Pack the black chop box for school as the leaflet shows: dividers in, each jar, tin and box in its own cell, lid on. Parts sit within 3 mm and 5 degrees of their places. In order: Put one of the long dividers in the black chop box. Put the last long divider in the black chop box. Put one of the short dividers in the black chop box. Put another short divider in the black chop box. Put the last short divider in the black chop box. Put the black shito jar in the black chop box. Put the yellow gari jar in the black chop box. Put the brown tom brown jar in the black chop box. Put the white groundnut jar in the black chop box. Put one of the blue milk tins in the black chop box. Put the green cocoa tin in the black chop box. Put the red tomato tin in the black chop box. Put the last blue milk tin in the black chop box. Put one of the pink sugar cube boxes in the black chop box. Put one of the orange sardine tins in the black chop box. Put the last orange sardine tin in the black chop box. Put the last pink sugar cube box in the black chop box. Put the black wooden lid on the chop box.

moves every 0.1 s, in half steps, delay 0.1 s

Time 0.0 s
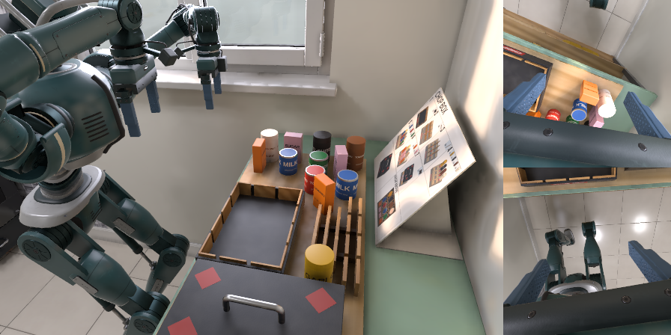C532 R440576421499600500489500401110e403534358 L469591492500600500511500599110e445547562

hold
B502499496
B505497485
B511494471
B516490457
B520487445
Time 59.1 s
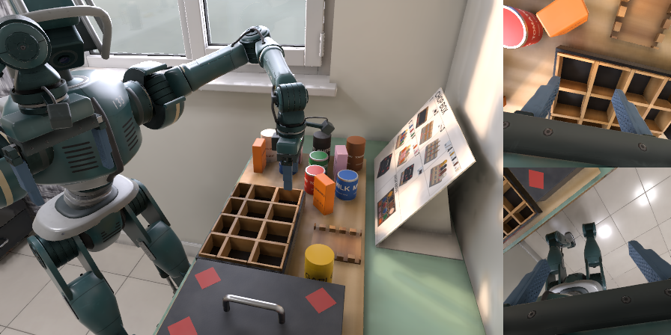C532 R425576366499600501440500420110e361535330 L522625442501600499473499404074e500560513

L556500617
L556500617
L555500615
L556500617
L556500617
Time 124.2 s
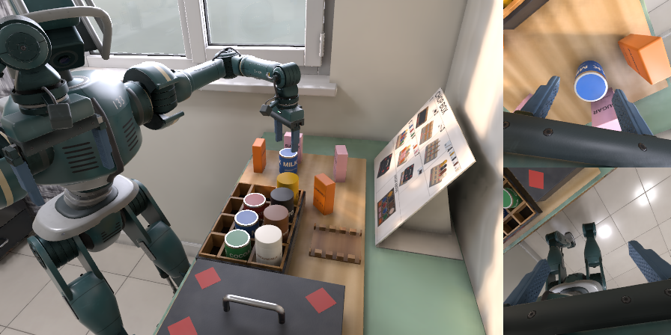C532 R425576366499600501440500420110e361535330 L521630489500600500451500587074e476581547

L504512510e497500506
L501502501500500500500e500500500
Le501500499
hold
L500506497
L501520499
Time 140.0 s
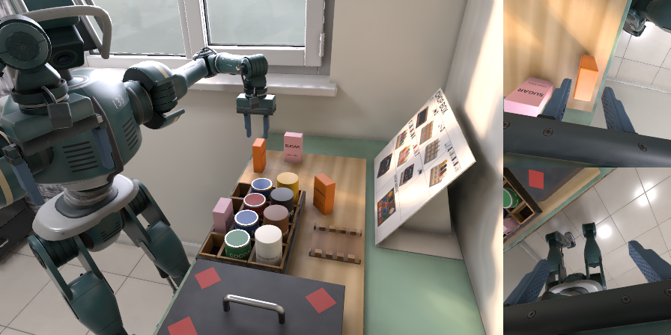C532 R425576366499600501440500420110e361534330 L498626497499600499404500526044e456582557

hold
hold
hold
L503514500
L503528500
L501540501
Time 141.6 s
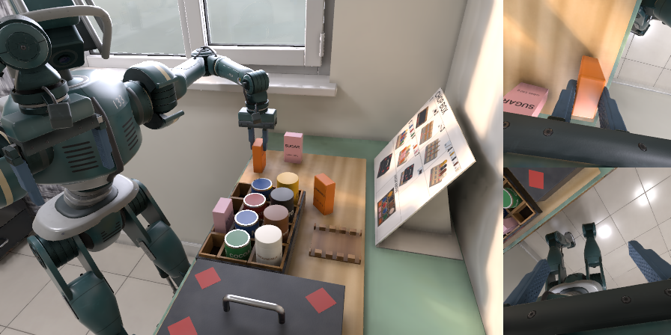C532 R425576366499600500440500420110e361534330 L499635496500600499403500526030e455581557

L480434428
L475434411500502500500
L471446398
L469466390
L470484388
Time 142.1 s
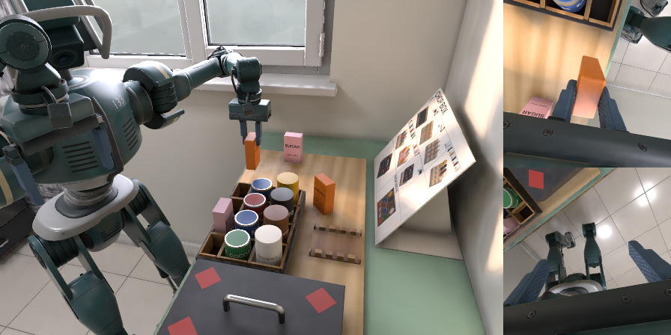C532 R425576366499600500440500420110e361534330 L493621477500600500404501527030e475580548

L471496398e587482408
L475502414
L482510440
L490516463499502501500
L495512483
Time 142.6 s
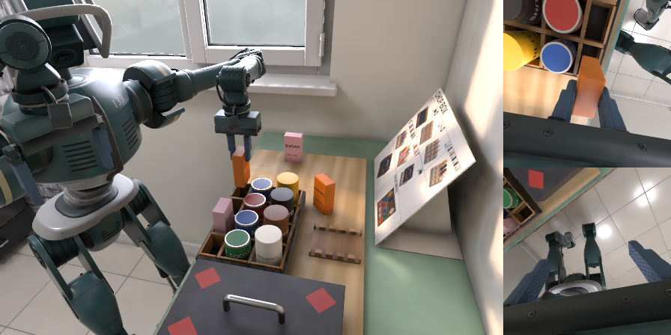C532 R425576366499600500440500420110e361534330 L486620452500600500404500527030e496577526

hold
hold
L501498501
L501500501
L501508501
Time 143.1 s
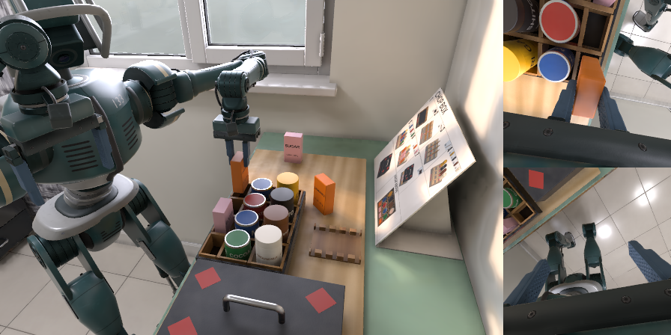C532 R425576366499600500440500420110e361534330 L486621450500600499404500528030e498577524

L501518501500498500500
L500532500
L500544500
L500544500
L500536500
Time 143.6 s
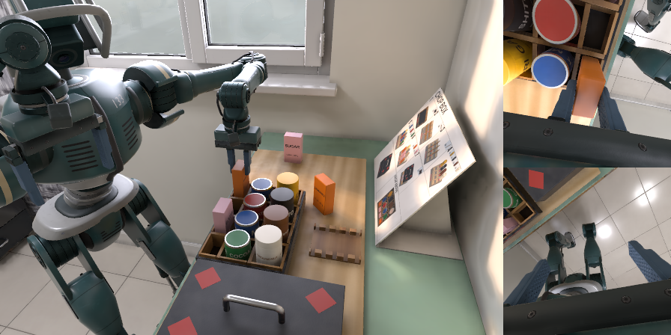C532 R425576366499600501440500420110e361534330 L486629451500600499404500527030e497579525

L500524500
L500514500
L500506500
hold
hold
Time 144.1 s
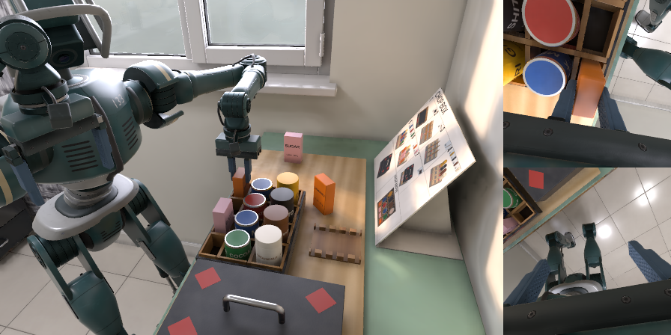C532 R425576366499600501440500420110e361534330 L486634451500600499404500527030e497581525

L500500500500500500510
hold
hold
hold
L500496500
L500486500
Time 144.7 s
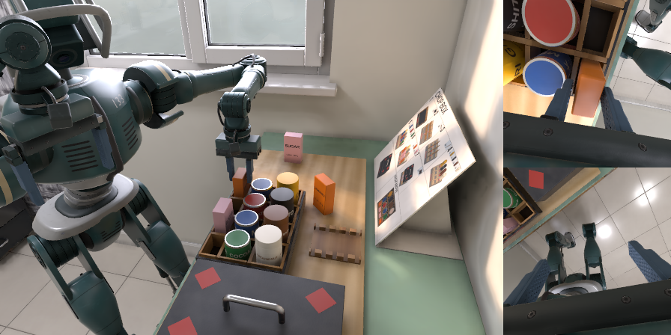C532 R425576366499600500440500420110e361534330 L486634451500600499404500527040e497581525

L500470500
L500450500
L501438499
L513448496503496500500
L530470494501490501504
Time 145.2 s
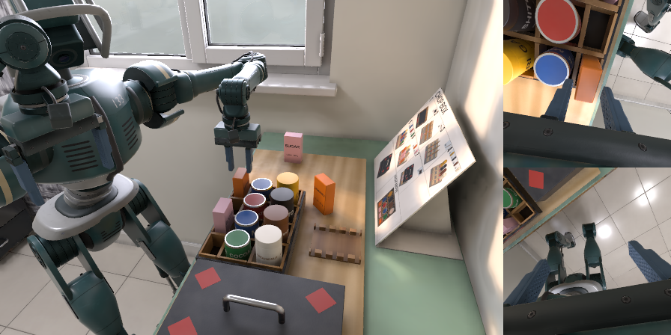C532 R425576366499600500440500420110e361534330 L486624450500600499404500527040e497579524

L560490491500478500500e502492493
L588498486500468500500e505494493
L608500481500460500500
L623502479500456500500
L628502479501454499500
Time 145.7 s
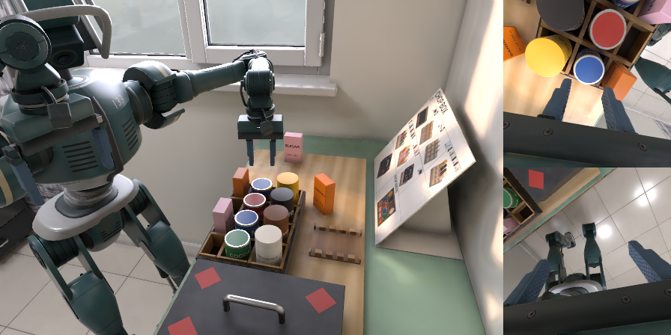C532 R425576366499600500440500420110e361534330 L504620447499600499400499505044e499577521

L627502481500454497500
L617508482500458497500
L601514483500464497500
L574524486500472497500
L547528492500482497500
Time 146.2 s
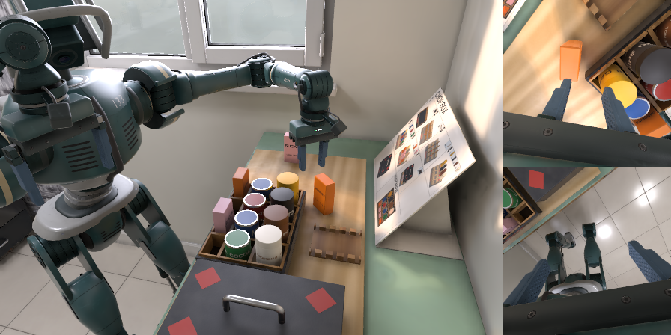C532 R425576366499600500440500420110e361534330 L538622442500600500407500464044e505578508

L523520498
hold
hold
hold
hold
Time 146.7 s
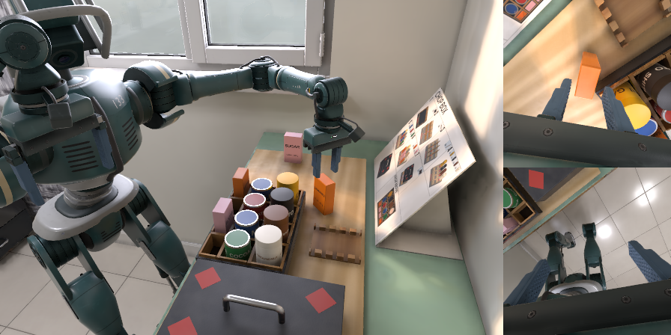C532 R425576366499600500440500420110e361534330 L542626442501600500409500459044e506579506

L500512500500498500500
L500526500
L500540500e497504503
L500544500
L500536500
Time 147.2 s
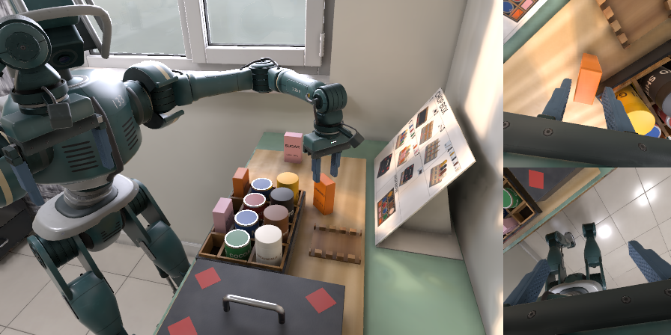C532 R425576366499600500440500420110e361534330 L542630442501600500409501458044e505580507

L499524501500500500475
L500510500
hold
hold
L500498500
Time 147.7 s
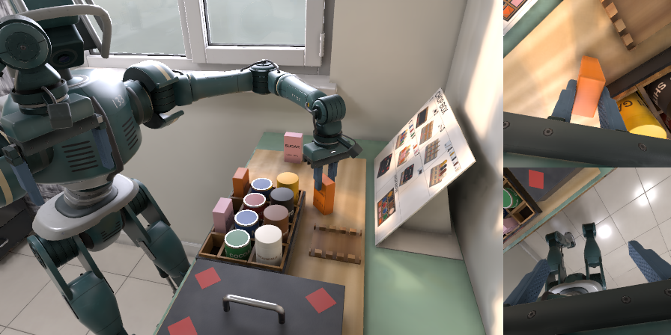C532 R425576366499600501440500420110e361534330 L542636442501600500409501458030e505581507

L500486500
L500466500
L500434500
L500408500
L494392497
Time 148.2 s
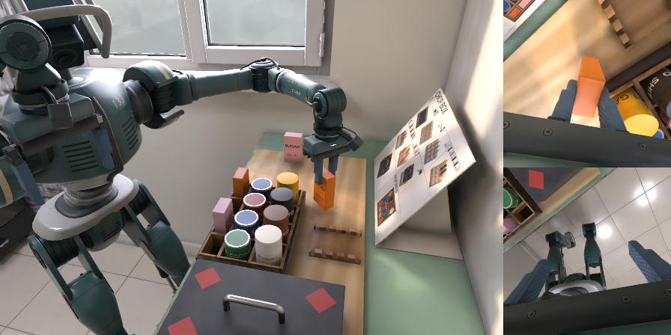C532 R425576366499600501440500420110e361534330 L542629442501600500409501458030e505579507

L486390491500504500500
L464404476500510500500
L441426462500518500500
L413456447500526500500
L396480435500530500500
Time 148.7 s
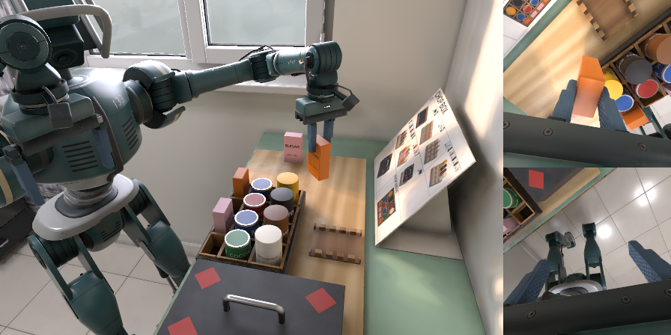C532 R425576366499600500440500420110e361534330 L534604437501600499406501465030e506571503

L388496429501532501500e504478461
L387500428500534503500e502466455
L387500431499534501500e502472446
L387500431499532501500e503482432
L384500430500532500500e500484421
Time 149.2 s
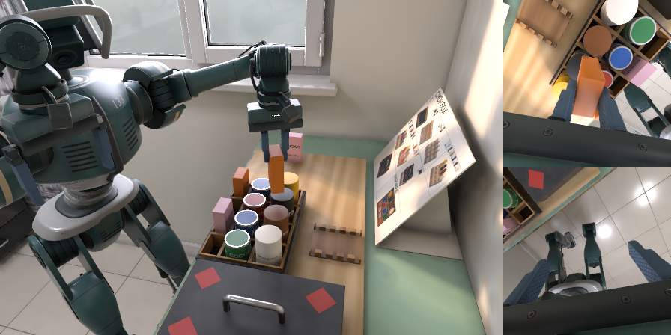C532 R425576366499600500440500420110e361534330 L506601419501600499400501494030e507565492

L385500432501532501500e495484412
L395500437499530501500e489486415
L406504443499528501500e486490420
L432522459500520500500e489500442
L457544474500512500500
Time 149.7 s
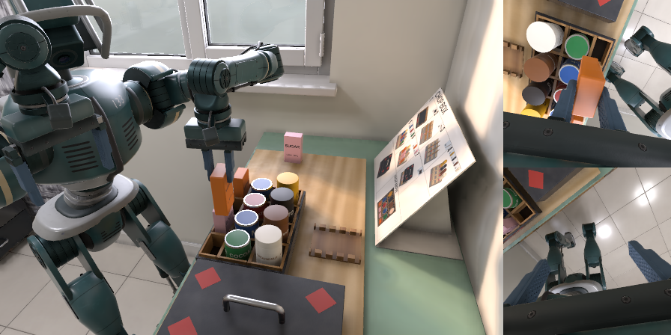C532 R425576366499600500440500420110e361534330 L477601402500600499402501522030e505561470

L482570489
L494582497
L500570500
L500546500
L500520500
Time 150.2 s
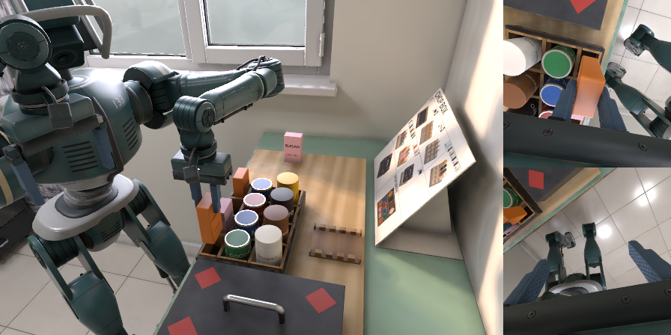C532 R425576366499600500440500420110e361534330 L471618398500600499404500527030e505568464

hold
hold
L500508500499500501500
L501518501
L501534501
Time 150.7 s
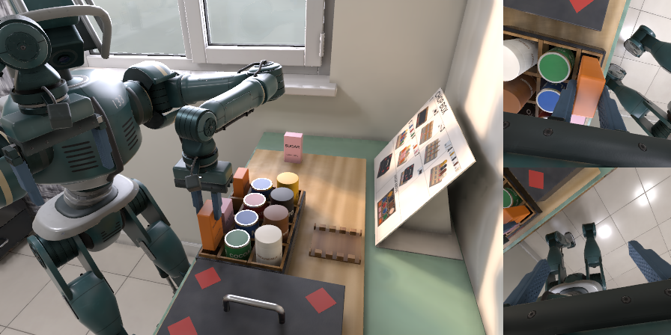C532 R425576366499600501440500420110e361534330 L471622398500600499404500527030e506570465

L500544500
L499544499
L500536500
L500524500
L500514500
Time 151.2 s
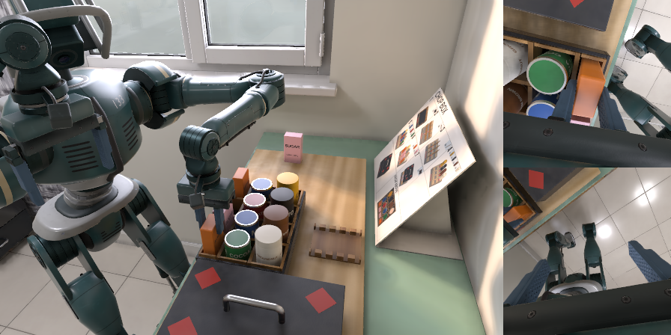C532 R425576366499600501440500420110e361534330 L471632398500600499404500527030e506576465

L500506500
hold
hold
L500500500500500500510
hold
hold
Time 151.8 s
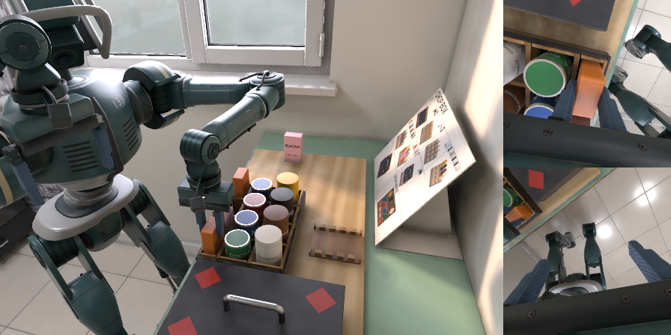C532 R425576366499600501440500420110e361534330 L471634398500600499404500527031e506577465

hold
L500498500
L500486500
L500470500
L500450500
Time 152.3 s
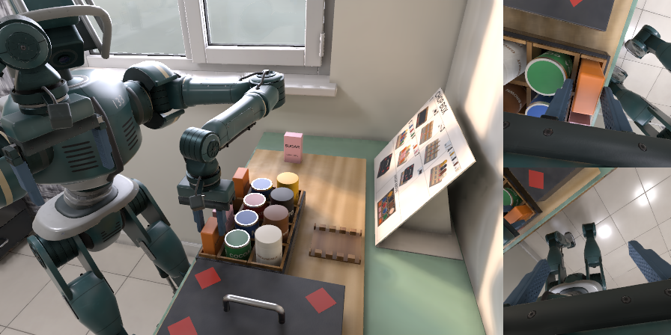C532 R425576366499600500440500420110e361534330 L471631398500600498404500527040e506575465

L500438503
L505450512500496500500
L515472525500490500505
L528488551500480500500
L540496575501470501500e512496590
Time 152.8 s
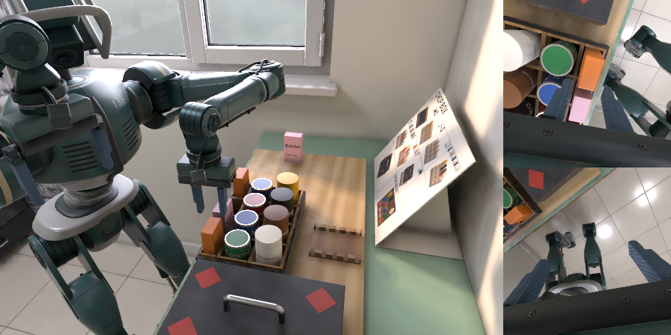C532 R425576366499600501440500420110e361534330 L474620402500600498402500522045e507571468

L550500595501462501500e508502615
L555502607500458500500e498504630
L557502611500456500500
L558500613501456501500
L559500614501454501500
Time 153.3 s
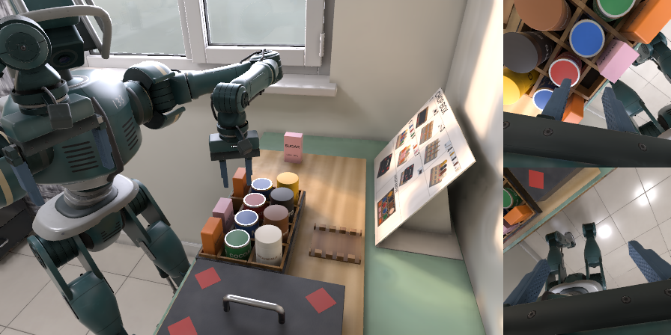C532 R425576366499600501440500420110e361534330 L487620429500600498401499485045e507572498

L559500614503454500500
L558500613503456500500
L559500611503456500500
L561502613501454499500
L559502614501454499500
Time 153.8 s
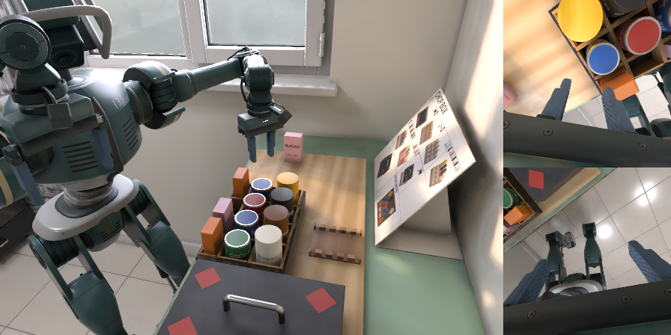C532 R425576366499600501440500420110e361534330 L503620459500600498416499446045e493577530

L559500614501456499500
L561500613503456500500
L559500611501456501500
L559502611501456499500
Re499500499 L554508605501458499500e461512525
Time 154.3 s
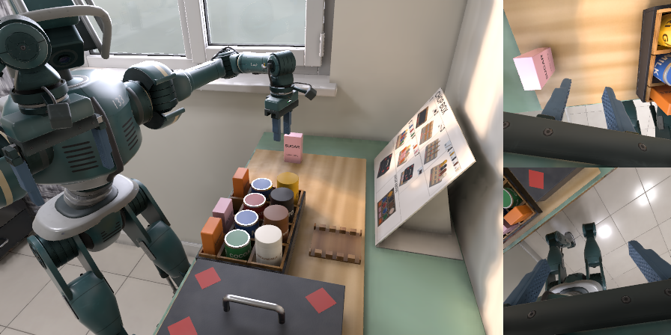C532 R425576366499600501440500420110e361534330 L518621489500600499445499417045e476581547

L548514590501464499500e472510517
L534522561501474499500e483508508
L521526538501484499500
L511518517
hold
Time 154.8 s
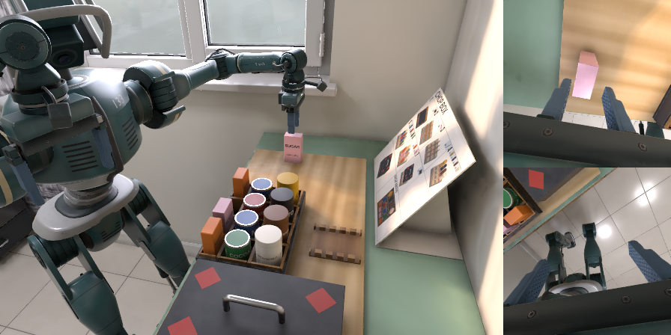C532 R425576366499600501440500420110e361534330 L527626507501600499468500405045e469583552

hold
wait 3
L500500497
hold
hold
hold
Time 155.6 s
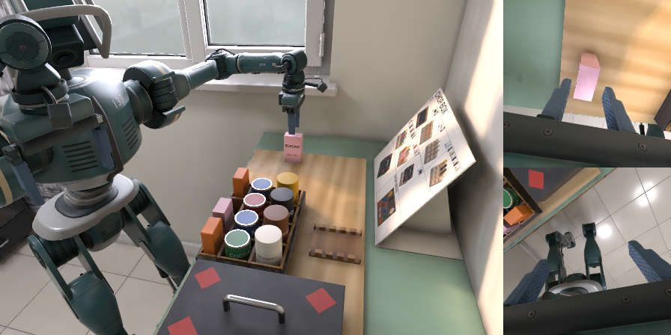C532 R425576366499600501440500420110e361534330 L528626507501600500467500405045e468583552

L500512500
L499526501
L500538503
L500542503
L500534500
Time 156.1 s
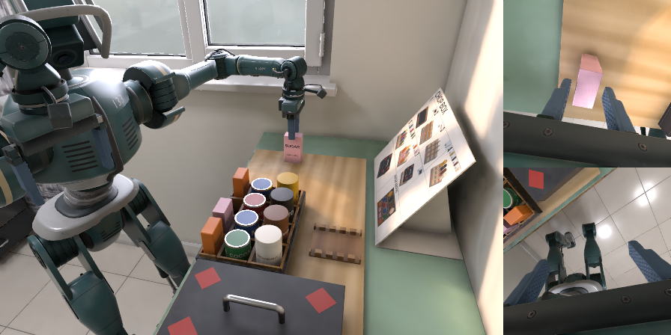C532 R425576366499600500440500420110e361534330 L527632508501600500467500406045e468583552

L500522500500498500475
L500510500
L500504500500500500500
hold
L499498499500502500500
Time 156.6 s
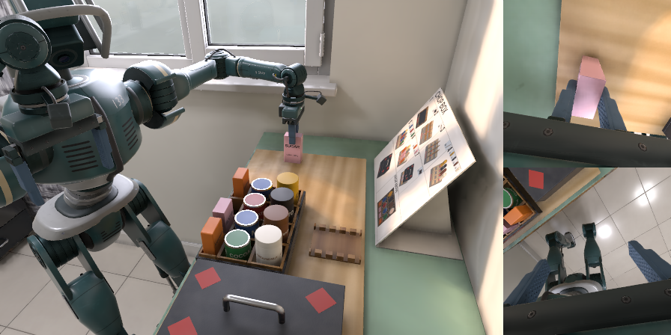C532 R425576366499600500440500420110e361534330 L527636508501600500468500405030e467583552

L492486488500508500500
L484470474500514500500
L472444452500526500500
L460422433500538500500
L451414420500546500500
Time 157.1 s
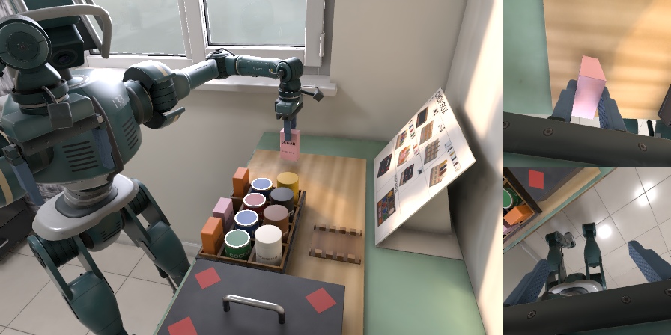C532 R425576366499600500440500420110e361534330 L523628500501600500454500411030e469582552

L447414416500550500500
L445416414500552503500
L445420412500552503500
L441434404499554501500
L437450397500560500500
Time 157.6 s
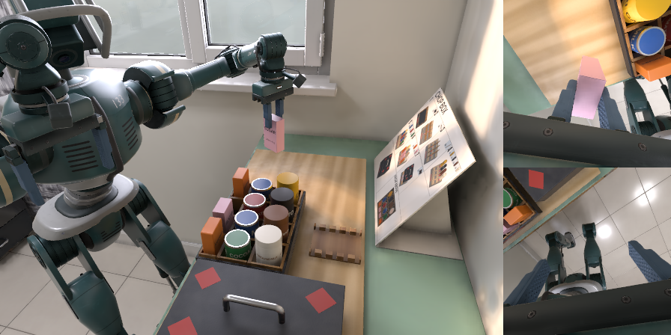C532 R425576366499600500440500420110e361534330 L507604475501600499416500445030e484578540

L433474393500562500500e564464427
L433490393499562501500e558462422
L432498391499564501500e556462410
L432500394499562501500
L437502403499556501500
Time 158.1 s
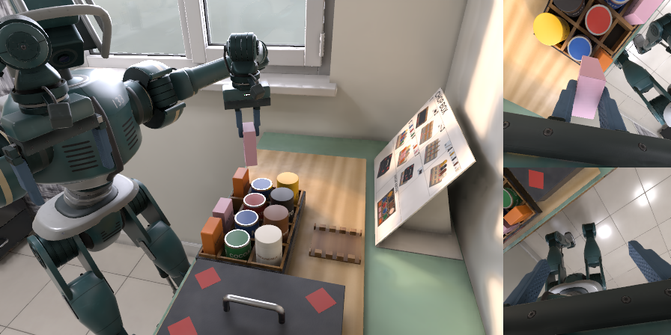C532 R425576366499600500440500420110e361534330 L492601449501600499400500494030e497570523

L448508417499548501500
L464528441499534501500
L480548464499520501500
L491570484500510500500
L496580496
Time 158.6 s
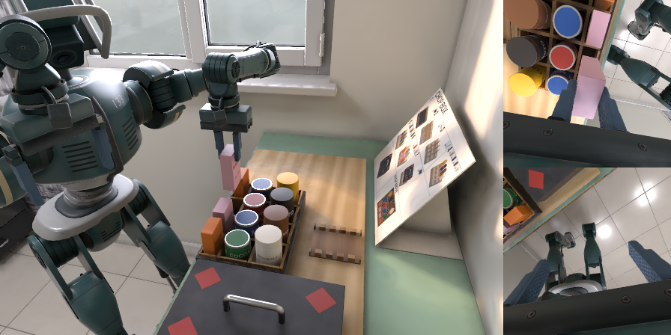C532 R425576366499600500440500420110e361534330 L482608433500600499404500527030e505568503

L497566500
L500542500
L500520500
hold
hold
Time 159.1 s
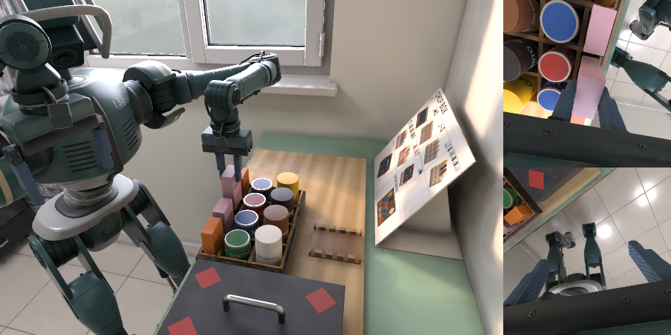C532 R425576366499600500440500420110e361534330 L481621433500600499404500528030e506574503

hold
hold
hold
L501498501
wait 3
L499508501
L499520501497500500500
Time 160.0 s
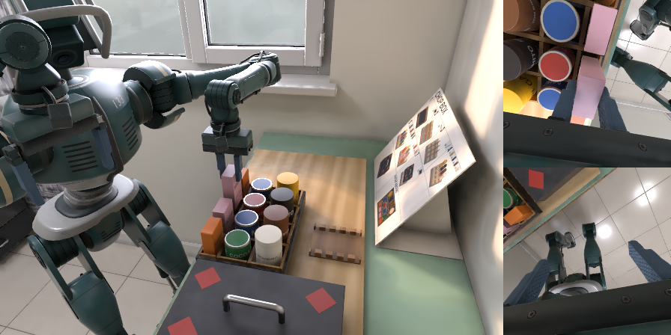C532 R425576366499600501440500420110e361534330 L481621433500600499404500528030e506574503

L499536501e498508510
L499546501
L500544500
L500538500
L500526500
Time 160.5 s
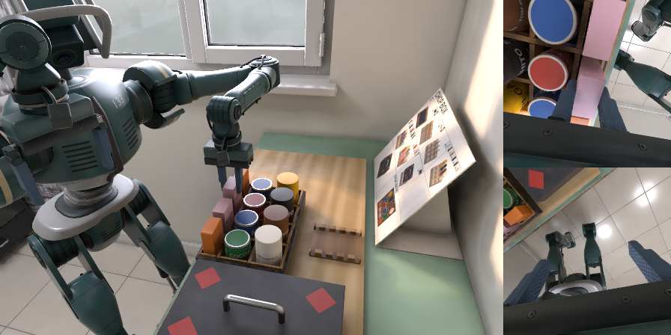C532 R425576366499600500440500420110e361534330 L481632433500600498404501528030e506578505

L500514500
L500506500
hold
hold
L500500500
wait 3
R509500497500510500460 L500500500500500500510
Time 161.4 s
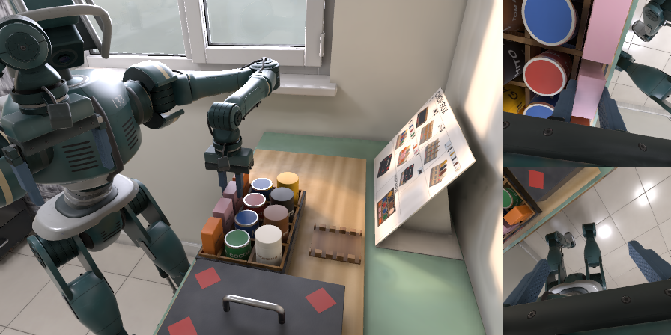C532 R425576366499600501440500420110e361534330 L481634433500600498404501528030e506579505

R520500495500522500460 L500498500
R539500489500544500460 L500488500
R554500485500564500500e533478518 L500474500
R567500481500580500500e543472526 L500448500
R576500479500588500500e550472530 L506422503500496500500
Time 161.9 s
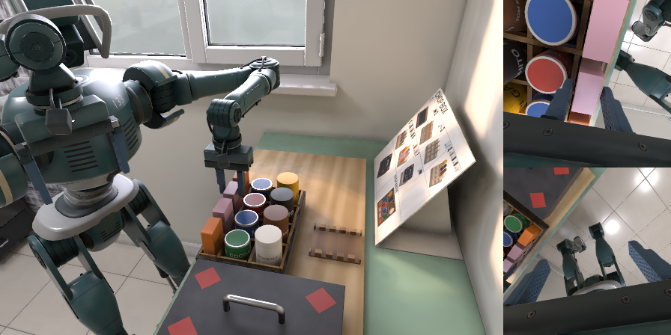C532 R434576363499600501415499448106e368530334 L481630434500600498404501528040e506577505

R580500478499592499460e555474533 L519404512500484500500
R580500478499594499460e557478535 L537400523500470500500
R580502478499594499460e561482536 L557404535501456501500
R581506479500594500466e565488538 L572412545501442501500
R581524479500594500500e568498535 L586428554501430501500
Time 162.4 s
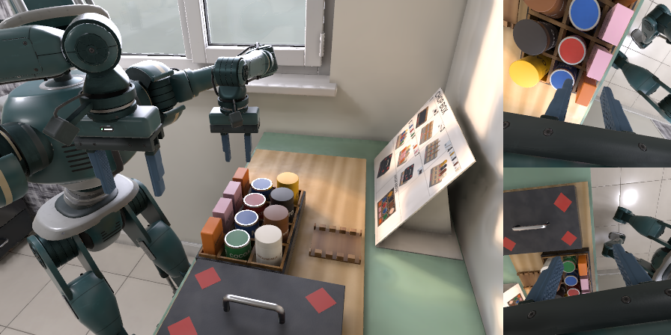C532 R453576358499600501403499523065e381525341 L488607438500600498400500507040e503569510

R581546479499594499500e571510530 L595446562500424500500
R580572478499592499500e573532511 L601470565500420500500
R580592478500590500500e575554496 L604490565501416501500
R579604476500590500500e577566494 L605500566503414500500
R577604477499590499500e574574497 L604502565501416499500
